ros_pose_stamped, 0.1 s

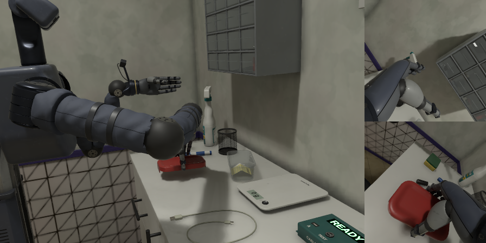R 477 -21 901, -6 0 -100, 6 100 0, 95, tips 16 -9 124, 21 102 125, 4 100 125, -13 101 121, -28 95 107. L 522 178 1175, 74 -67 2, -67 -74 4, 96, tips 15 12 123, 21 -106 124, 4 -106 125, -13 -107 122, -28 -104 102. Camera 202 -1037 1300, 27 93 -23, 95 -29 -7
right_pose: {position: {x: 0.4767, y: -0.0205, z: 0.9014}, orientation: {x: -0.030, y: -0.999, z: 0.000, w: 0.030}}
right_gripper: {position: 0.0951}
right_thumb: {thumb_x: 0.0159, thumb_y: -0.0089, thumb_z: 0.1239}
right_index: {index_x: 0.0209, index_y: 0.1020, index_z: 0.1252}
right_middle: {middle_x: 0.0040, middle_y: 0.1004, middle_z: 0.1254}
right_ring: {ring_x: -0.0126, ring_y: 0.1005, ring_z: 0.1214}
right_little: {little_x: -0.0276, little_y: 0.0950, little_z: 0.1069}
left_pose: {position: {x: 0.5217, y: 0.1777, z: 1.1746}, orientation: {x: 0.657, y: -0.237, z: 0.662, w: 0.271}}
left_gripper: {position: 0.0960}
left_thumb: {thumb_x: 0.0150, thumb_y: 0.0120, thumb_z: 0.1231}
left_index: {index_x: 0.0211, index_y: -0.1056, index_z: 0.1242}
left_middle: {middle_x: 0.0039, middle_y: -0.1062, middle_z: 0.1253}
left_ring: {ring_x: -0.0126, ring_y: -0.1069, ring_z: 0.1215}
left_little: {little_x: -0.0282, little_y: -0.1044, little_z: 0.1022}

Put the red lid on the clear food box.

right_pose: {position: {x: 0.4815, y: -0.0230, z: 0.9202}, orientation: {x: -0.095, y: -0.995, z: -0.002, w: 0.030}}
right_gripper: {position: 0.0803}
right_thumb: {thumb_x: 0.0155, thumb_y: 0.0082, thumb_z: 0.1268}
right_index: {index_x: 0.0207, index_y: 0.0944, index_z: 0.1274}
right_middle: {middle_x: 0.0041, middle_y: 0.0933, middle_z: 0.1255}
right_ring: {ring_x: -0.0119, ring_y: 0.0974, ring_z: 0.1223}
right_little: {little_x: -0.0276, little_y: 0.0954, little_z: 0.1075}
left_pose: {position: {x: 0.5216, y: 0.1776, z: 1.1746}, orientation: {x: 0.657, y: -0.237, z: 0.663, w: 0.271}}
